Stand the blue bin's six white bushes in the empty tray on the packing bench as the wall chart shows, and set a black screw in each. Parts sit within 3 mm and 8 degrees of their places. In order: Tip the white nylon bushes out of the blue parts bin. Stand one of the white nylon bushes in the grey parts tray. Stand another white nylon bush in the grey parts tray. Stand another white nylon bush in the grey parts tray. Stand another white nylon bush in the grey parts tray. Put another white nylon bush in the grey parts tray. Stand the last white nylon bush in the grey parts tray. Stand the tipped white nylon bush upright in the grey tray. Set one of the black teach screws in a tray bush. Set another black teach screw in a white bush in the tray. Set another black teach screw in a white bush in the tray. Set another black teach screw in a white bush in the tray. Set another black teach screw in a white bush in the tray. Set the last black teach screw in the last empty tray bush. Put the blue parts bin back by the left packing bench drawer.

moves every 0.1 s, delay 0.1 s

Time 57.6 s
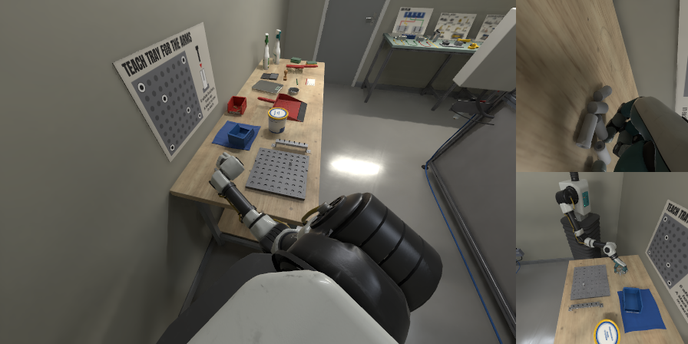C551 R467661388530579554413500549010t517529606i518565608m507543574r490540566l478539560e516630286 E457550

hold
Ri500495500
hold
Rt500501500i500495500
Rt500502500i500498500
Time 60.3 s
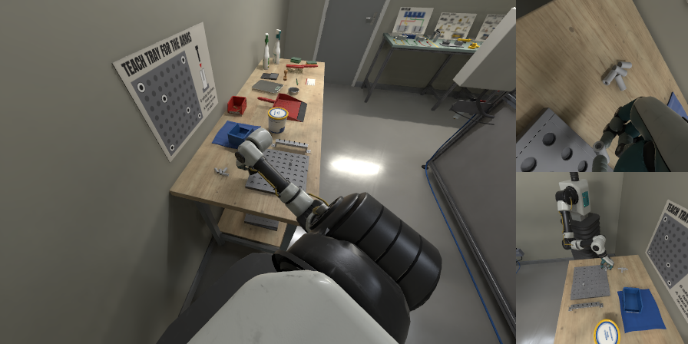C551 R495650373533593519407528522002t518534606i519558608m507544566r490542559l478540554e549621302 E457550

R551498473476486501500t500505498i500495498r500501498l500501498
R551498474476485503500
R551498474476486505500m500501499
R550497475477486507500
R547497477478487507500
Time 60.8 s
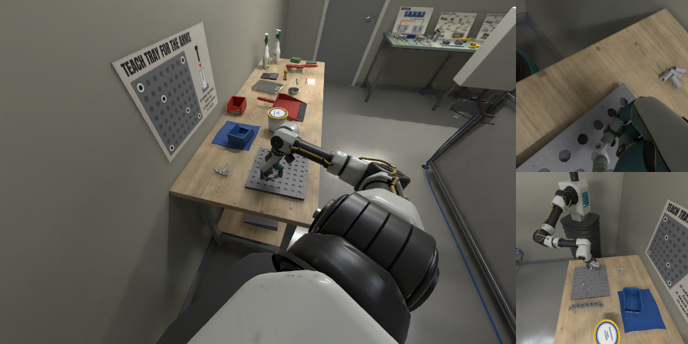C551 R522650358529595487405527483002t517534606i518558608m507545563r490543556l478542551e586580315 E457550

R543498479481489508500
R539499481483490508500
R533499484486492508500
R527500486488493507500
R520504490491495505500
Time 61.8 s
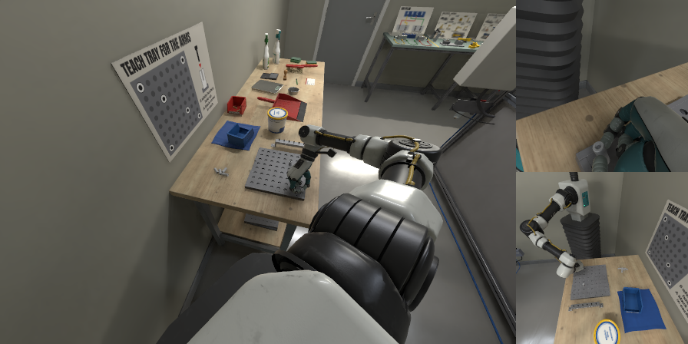C551 R545652346519589459410500457002t517534606i518557608m507544564r490542557l478541552e588575315 E457550

Rm500500503l501499502
R499499498
R499501497
R498503497
R498504498
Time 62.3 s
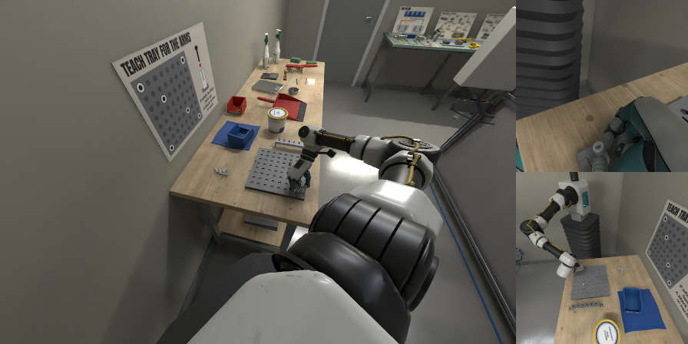C551 R545653345520589459410500457002t517534606i518557608m507544567r490542560l479540554e588576315 E457550

R499503498499500500500
R500501498
R500500498497500499500
R500500498496500498500
R500501499495500497500
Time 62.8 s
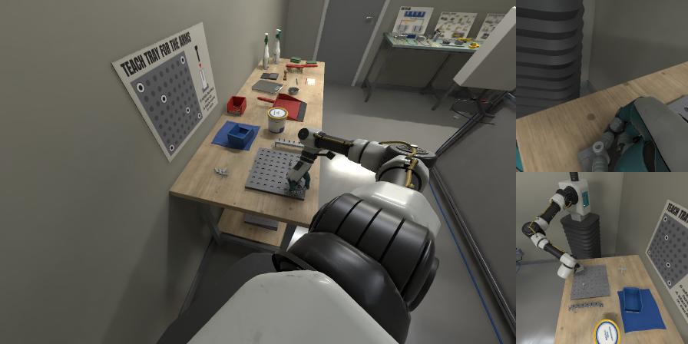C551 R545654345520589458410500456002t517534606i518557608m507544568r490542560l479540554e587579314 E457550

R499501500493500496500
R498501501492500496500
R497501501493500496500
R497500502496500497500
R497499502
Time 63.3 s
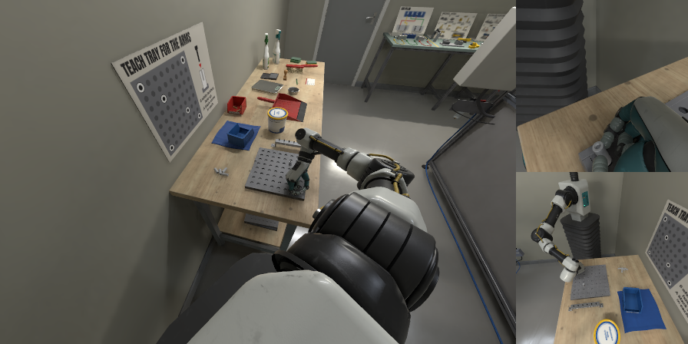C551 R545655345524582448410499457002t517534606i518558608m507544568r490542560l479540554e580591314 E457550

R498499502
hold
hold
hold
Rt500501500i500499500
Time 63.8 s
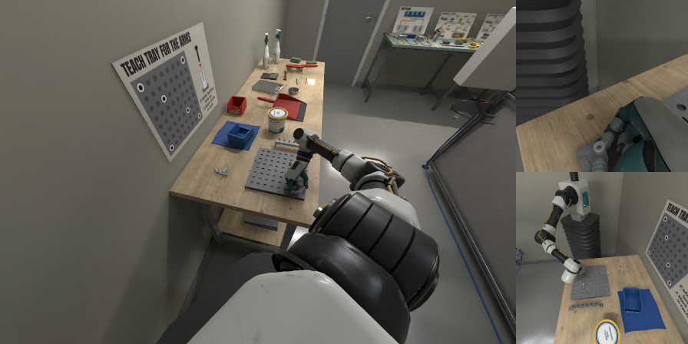C551 R544656346525581447410500457002t517534606i518558607m507544568r490542560l479540554e578593314 E457550

Rt500500501i500499500
Rt500498500i500502500
Rt500495501i499504500
Rt500494500i499508499m500500502r500499502l500500501
Rt500496500i499506500r500498503l500499503
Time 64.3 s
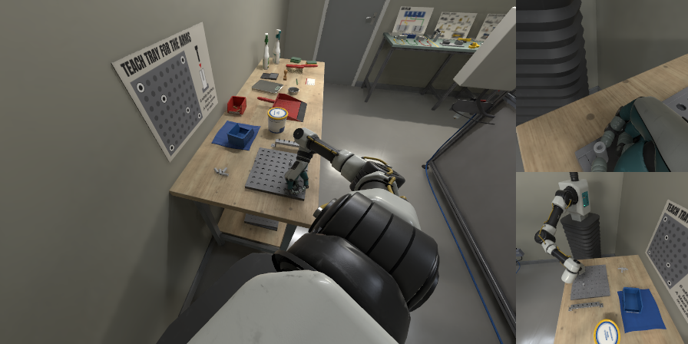C551 R544656346525581447410500457007t517530607i518560608m507544568r490542560l479540554e578593314 E457550

Rt500499499m500499505r500499505l500499504
Rl500499504
Rm500500504r500500502l501500502
Rr500500502l501500501
hold
Rl500500501
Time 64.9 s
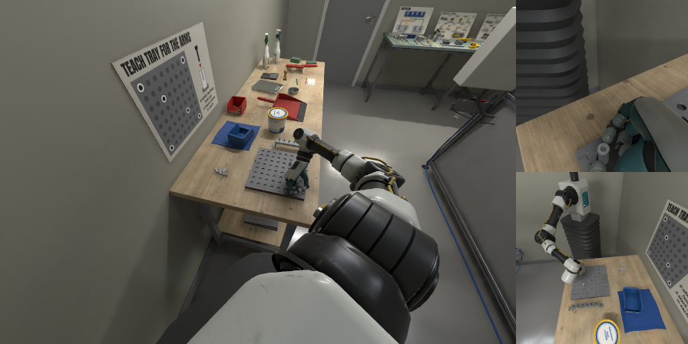C551 R544656346525581447410500457012t518528606i517565608m507544574r490540566l479539559e578593314 E457550

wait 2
R499494499500501500500
R498486499500502499500
R494480501501506496500
R486481504502512493500
R477486508503518490500
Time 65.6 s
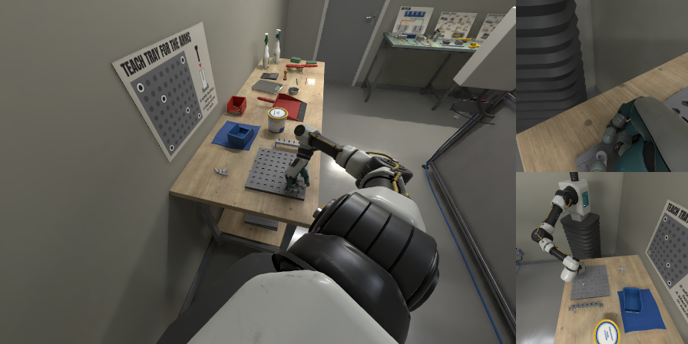C551 R542650347525580446407505464012t518528606i517565608m507544574r490540566l479539560e581587315 E457550

R469493510504522489500
R463497513505526488500
R458500514506531488500
R454500516508535488500
R453501516509537489500
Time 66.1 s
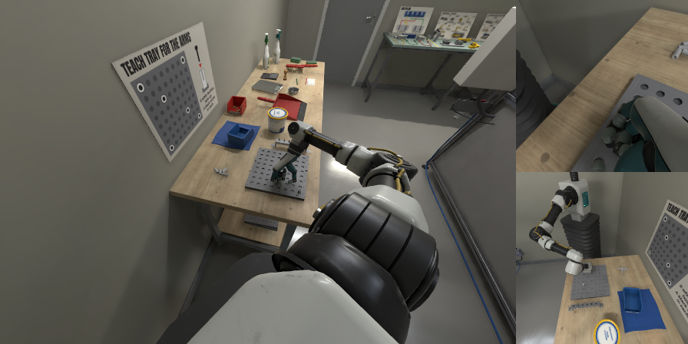C551 R524649353516581443404525509012t517528606i517565608m507544574r490540566l479539560e582587315 E457550

R453501516510538491500
R452502515510539493500
R452502514510539495500
R452501514511539497500
R453501514511538499500
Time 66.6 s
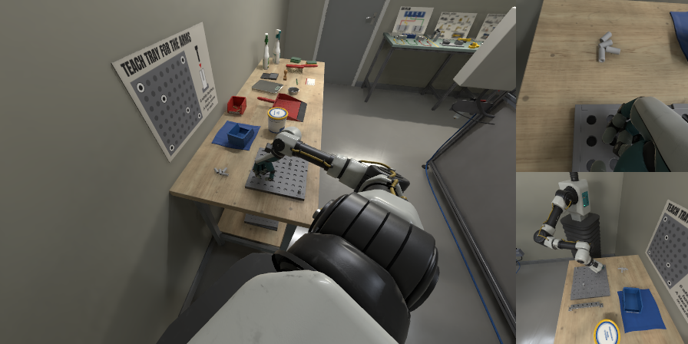C551 R503650360495587451428530563012t517528606i517565608m507544574r490540566l479539560e580594311 E457550

R455501513511537500500
R455502513511538502500
R454502513512538504500
R454502512511537505500
R456502511510534505500
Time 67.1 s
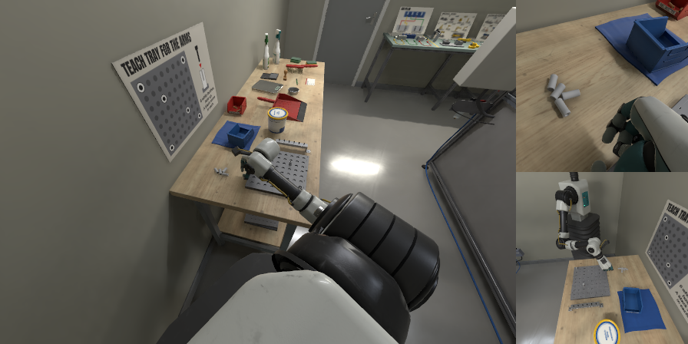C551 R479651369466593483485513598012t517528606i517565608m507544574r490540566l479539560e547627292 E457550

R461503509509530506500
R465504508509526506500
R472506506507521505500
R479510503506516504500
R487511501504510503500
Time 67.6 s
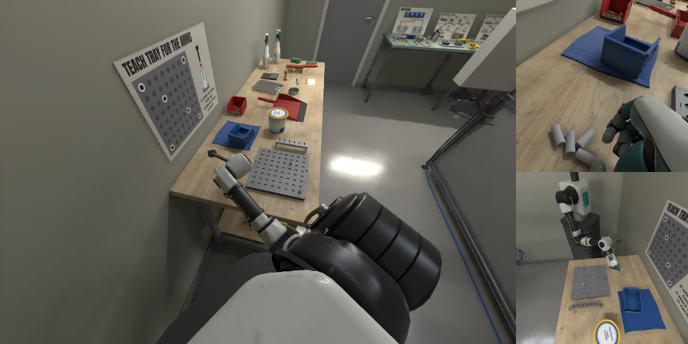C551 R464654375456589510525501597012t517528606i517565608m507544574r490540566l479539560e521632280 E457550

R494508499
R498502499501502501500
R500499499
hold
hold
R500504499
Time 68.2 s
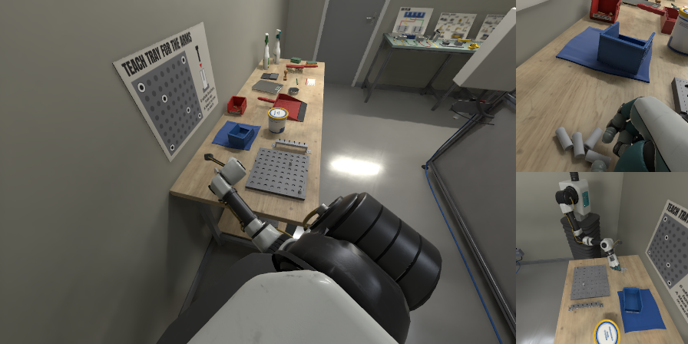C551 R462656375455588514529500596012t517528606i517565608m507544574r490540566l479539560e519632278 E457550

R500510499
R500513499
R500510499
R500507499
R500504499
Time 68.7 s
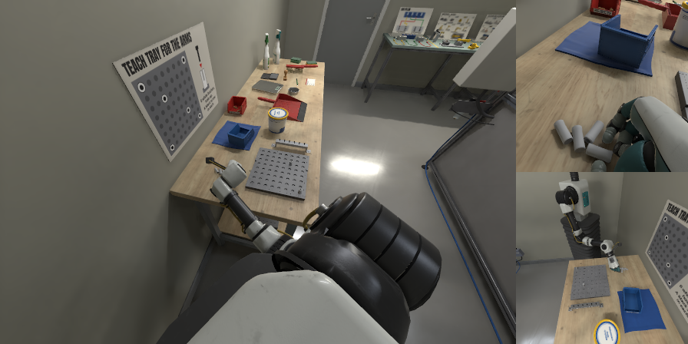C551 R462661375455588514529500596012t517528606i517565608m507544574r490540566l479539560e520633277 E457550

R500502499
hold
hold
Rt500505500i501495500
hold
hold
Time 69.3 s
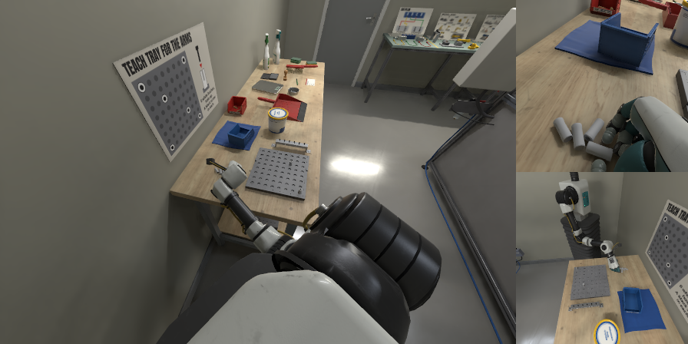C550 R462662375455588514529500596007t518531606i518562608m507544574r490540566l479539560e520633277 E457550

Ri500495500
Ri500495500
Rt499502500
Rt499499500i500500499
Rt500502499i501498499m500500499r500500498l500500499
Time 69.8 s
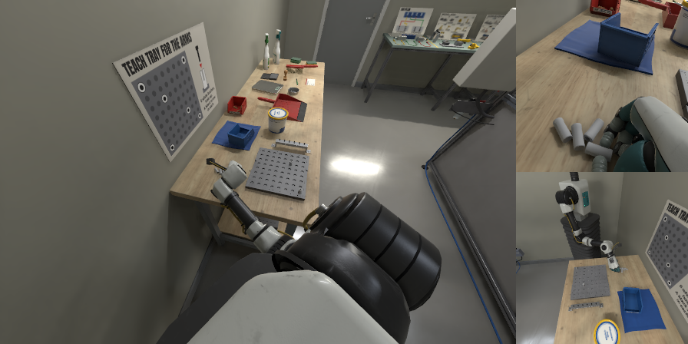C550 R462662375455588514529500596003t518533606i518558608m507544574r490540566l479539560e520633277 E457550

Rt500503498i501497498m500500497r500500497l501500497
hold
Rt500504499i500496499m500500497r500500497l501501497
R499499499t500503499m500500497r500500497l501500497
Rm500500497
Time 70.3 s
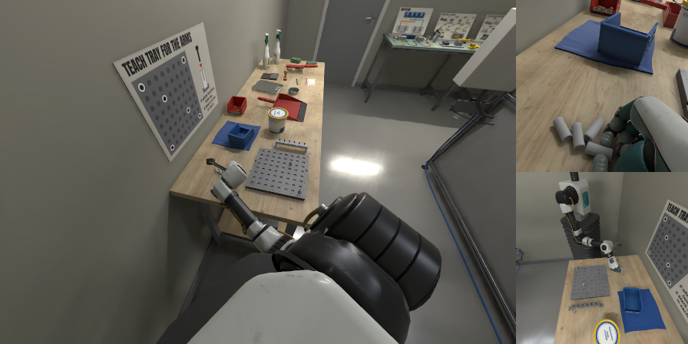C550 R462662375455588514529500596002t518534606i519557607m507544570r490540562l479539556e520633277 E457550

Ri501496498m500500497r500500497l500500498
Rm500500497l500500498
Rm500500497r500501497
R499498499m500500497l500501498
R499496499
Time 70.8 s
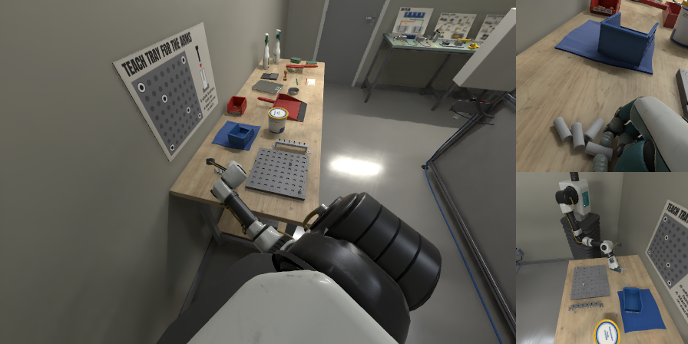C550 R462662375455588514529500596001t518534606i519557607m507544566r490541558l479539553e520633277 E457550

R501491499499500498500i500496499m500501498r499501498
R504485499499500495500t500501500i500498500m500501499r499501499l500501500
R512481499497500489500m500500501r500501501l500501501
R521480498496499484500m500499503r500500502l500500502
R531480498494499479500t500501499r500500502
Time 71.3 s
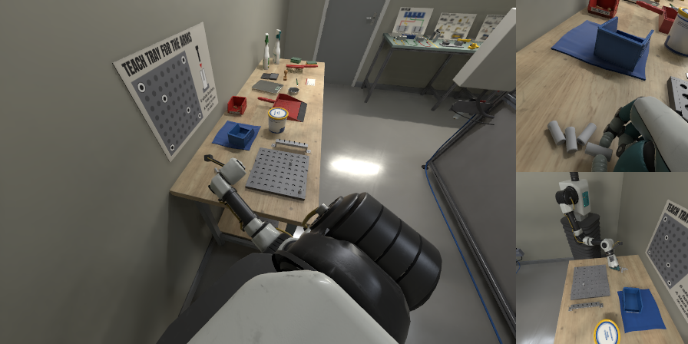C551 R467656375466594510529500596002t518534606i519558608m507544565r490542558l478541553e518632280 E457550

R537481497493499475500
R544481497492499471500t500502498i500497498
R550483496491499468500t500503499i501496498
R552486496491499467500m500501499r500500499l501500499
R551492496491499468500t500503499i501495498m500501498r500501498l500501499
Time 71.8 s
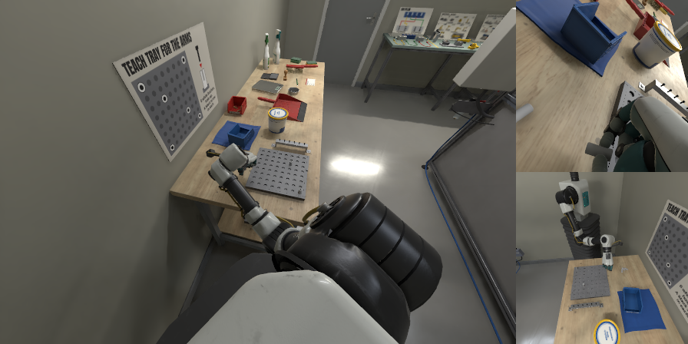C551 R488649373506600499527499596002t518534606i519557608m507544566r490542559l478541554e519630286 E457550

R547496496492499470500t500504498l500501498
R542499497492499474500t501505498m500500498r500501498
R535501497493499478500
R530502497495499481500t500504499i500497499
R522506497497499486500t500503499i500498499m500500501r500500501l501500501
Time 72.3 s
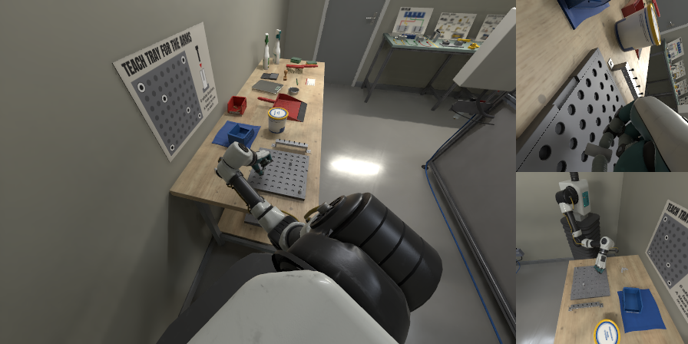C551 R511648371551585487525500597002t518534607i519557608m507545564r490543557l478542551e523629291 E457550

R514509497498500490500m500500503r500499502l501499502
R507507498498500495500r500499503
Rm500499503l500499502
R500499499500500499500
R499499499
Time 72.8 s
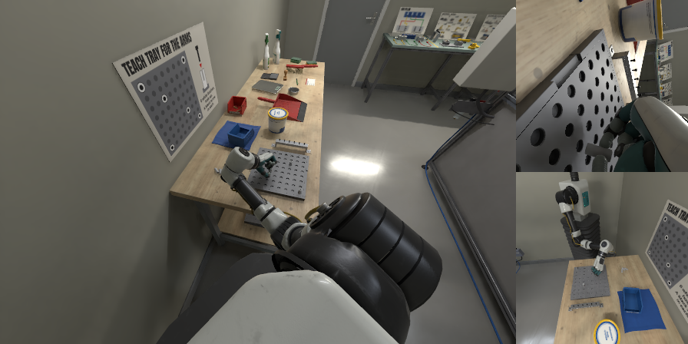C551 R516651371558580485525500597002t518534607i518557608m507544567r490542560l479540554e525629290 E457550

hold
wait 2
R500500500
R501502501
R501503501
R500503499
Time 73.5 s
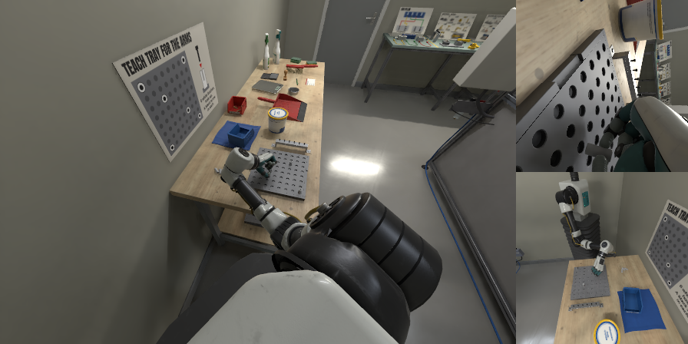C551 R516652371559580485525500597001t518534607i518557608m507544568r490542560l478540554e525629290 E457550

R500502499
R501501498500500498500
R501500499500500497500
R500500499500500495500
R499500499499500493500
